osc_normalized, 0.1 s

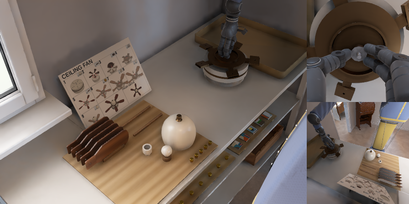R 803 -697 942, -1 4 -100, -14 99 4, 23, tips 0 -24 176, 15 21 177, -15 23 178. Base. Camera -21 677 1996, 53 -53 -66, -72 -69 -3

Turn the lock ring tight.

[-0.004, -0.001, 0.001, 0.000, 0.002, -0.283, 0.89, 0.000, 0.000, 0.000, 0.000, 0.000, 0.000, 0.000, 0.000, 0.000, 0.000, 0.000, 0.000]
